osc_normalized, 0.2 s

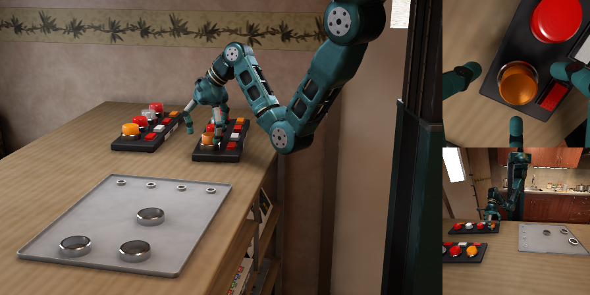R 400 -313 916, 5 -12 -99, -98 18 -7, 89, tips 0 -53 152, 46 26 152, -46 27 152. Base. Camera 390 1317 1405, -1 -95 -31, -100 2 -1

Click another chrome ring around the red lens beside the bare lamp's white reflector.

[0.056, 0.098, 0.137, 0.002, 0.004, 0.069, -0.29, 0.000, 0.000, 0.000, 0.000, 0.000, 0.000, 0.000, 0.000, 0.000, 0.000, 0.000, 0.000]
